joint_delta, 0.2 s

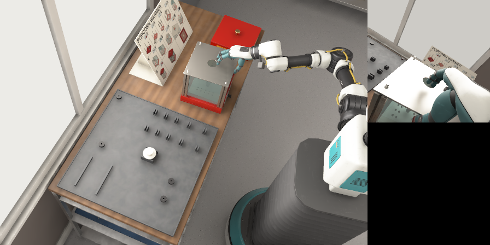R joints -2 74 117 42 -44 48, 516 -421 235, 35 11 -93, 93 -12 34, 72, tips 15 3 125, 24 90 125, 6 90 125, -10 40 66, -21 39 59. Torso joints 343. Base. Camera 576 735 1583, 4 -52 -86, -97 -21 8

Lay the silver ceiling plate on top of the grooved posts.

R465524499460542545485t500506501m500500500r500500500l500500500 T498 B500500500
